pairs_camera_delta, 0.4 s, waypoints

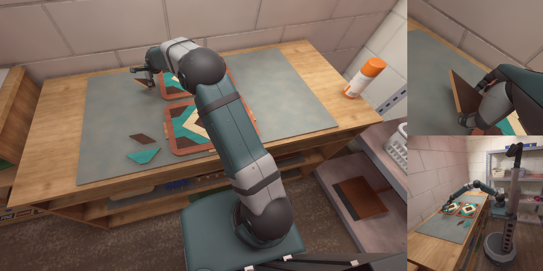R -257 -253 896, -22 57 79, -25 -82 52, 33, tips 16 15 124, 15 80 125, 7 45 63. Base. Head -13 57. Camera 712, 0 -54 -84

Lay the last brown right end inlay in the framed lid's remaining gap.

position x=+150 y=+16 z=-17 rotation rx=+2.0 ry=+6.4 rz=-4.4 grip=-15 thumb thumb_x=+0 thumb_y=+9 thumb_z=-1 index index_x=+1 index_y=-10 index_z=-1 middle middle_x=+0 middle_y=+0 middle_z=+0 | base forward=+0 left=+0 turn_left=+0.0
